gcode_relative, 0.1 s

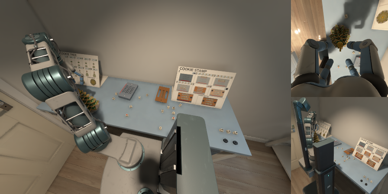R 512 -273 267, 0 0 -100, -71 -70 0, 67, tips 0 -43 158, 42 0 158, 0 43 158, -42 0 158. Base. Head -78 50. Camera -43 87 703, 13 -63 -77, -98 -21 0

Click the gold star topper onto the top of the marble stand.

G91 G1 X-16.5 Y9.8 Z11.2 A0.0 B0.0 C0.0 S68.7
